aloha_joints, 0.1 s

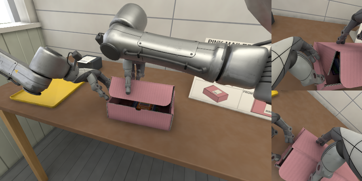R joints 54 36 -70 118 34 -89 80, 566 -43 140, -15 -3 -99, 98 12 -15, 104, tips 8 -12 132, 25 111 135, 7 112 135, -11 43 71. L joints 48 51 -91 118 -6 -50 147, 545 46 91, 8 -68 -73, -97 -24 11, 44, tips 14 -21 135, 24 -81 135, 7 -81 135, -11 -44 72. Torso joints 799. Base. Camera 122 -234 411, 79 31 -52, 38 -92 3
[0.837, 0.889, -1.591, 2.061, -0.105, -0.867, 2.566, 0.43, 0.014, -0.021, 0.135, 0.024, -0.081, 0.135, 0.007, -0.081, 0.135, -0.011, -0.044, 0.072, 0.934, 0.636, -1.214, 2.068, 0.595, -1.553, 1.396, 1.00, 0.008, -0.012, 0.132, 0.025, 0.111, 0.135, 0.007, 0.112, 0.135, -0.011, 0.043, 0.071, 0.799, 0.000, 0.000, 0.000]

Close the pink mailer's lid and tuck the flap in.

[0.831, 0.868, -1.598, 2.041, -0.100, -0.884, 2.567, 0.44, 0.014, -0.020, 0.135, 0.022, -0.082, 0.136, 0.007, -0.081, 0.135, -0.011, -0.044, 0.072, 0.891, 0.635, -1.253, 2.058, 0.443, -1.499, 1.417, 1.00, 0.008, -0.010, 0.133, 0.026, 0.110, 0.135, 0.007, 0.112, 0.135, -0.011, 0.043, 0.071, 0.798, 0.000, 0.000, 0.000]
